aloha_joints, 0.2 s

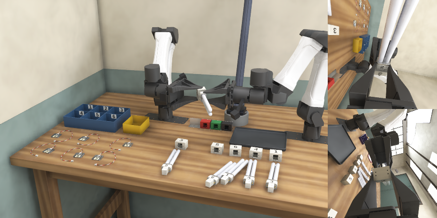R joints 12 -23 163 -49 19 91, 229 -86 196, 14 99 -1, 5 0 100, 39. L joints 53 -11 157 -57 58 -86, 257 -51 194, 8 -100 1, 6 1 100, 31. Camera 1420 314 623, -85 -39 -36, -40 91 -4
[0.926, -0.184, 2.738, -0.994, 1.008, -1.506, 0.41, 0.203, -0.402, 2.852, -0.850, 0.339, 1.597, 0.53]

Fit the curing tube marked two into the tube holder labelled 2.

[0.940, -0.194, 2.740, -0.986, 1.027, -1.510, 0.28, 0.205, -0.410, 2.852, -0.840, 0.340, 1.600, 0.39]
